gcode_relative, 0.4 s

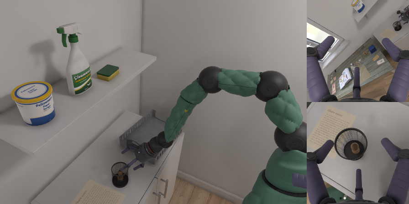R 532 -521 109, 71 -18 -68, 12 -92 36, 102. L 420 69 709, 61 -73 -30, -79 -55 -28, 102. Camera 666 166 987, -28 -76 -58, -95 31 6

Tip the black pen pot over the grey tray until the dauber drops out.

T1 G91 G1 X16.0 Y5.6 Z-36.8
T2 G91 G1 X0.0 Y0.4 Z0.0
